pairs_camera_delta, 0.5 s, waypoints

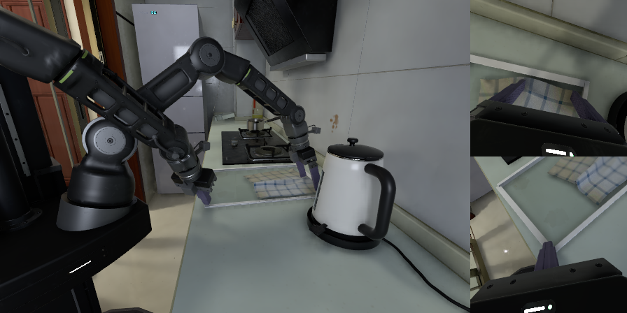R -91 137 683, 19 64 74, 94 10 -32, 0. L 284 89 816, 35 87 34, 15 31 -94, 110. Camera 1166, -1 -95 -31

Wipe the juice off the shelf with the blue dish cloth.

R: position x=+0 y=+6 z=+2 rotation rx=-0.3 ry=-0.1 rz=+0.1 | L: position x=+9 y=+2 z=+2 rotation rx=+0.0 ry=+0.1 rz=-0.2
